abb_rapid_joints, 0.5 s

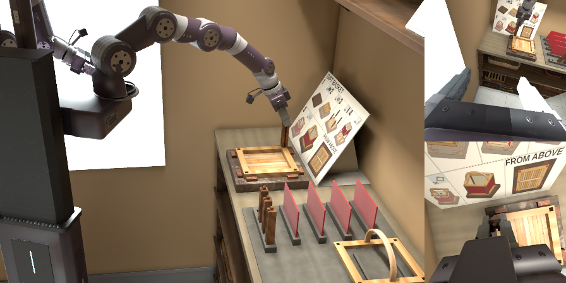R joints 45 62 34 34 -22 29 42, 465 -653 1001, 14 -41 -90, -94 -35 1, 21. L joints -14 -13 65 117 124 51 10, 336 -29 1169, 37 -75 -54, -90 -44 -1, 94. Torso joints 902. Base. Camera -1215 -792 1762, 87 21 -45, 24 -97 0
T_ROB_R: MoveAbsJ [45.1,62.1,33.6,33.6,-22.5,29.2,42.3], vmax, fine, tool0;
T_ROB_R: g_MoveTo 21.0;
T_ROB_L: MoveAbsJ [-14.0,-12.6,65.0,116.9,124.1,50.9,9.8], vmax, fine, tool0;
T_ROB_L: g_MoveTo 94.0;
Set_torso [902.3];
Set_base [0.0,0.0,0.0];

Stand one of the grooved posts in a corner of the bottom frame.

T_ROB_R: MoveAbsJ [45.0,64.5,32.8,32.3,-22.6,29.0,42.4], vmax, fine, tool0;
T_ROB_R: g_MoveTo 0.4;
T_ROB_L: MoveAbsJ [-14.3,-12.4,64.9,116.7,124.3,50.7,10.0], vmax, fine, tool0;
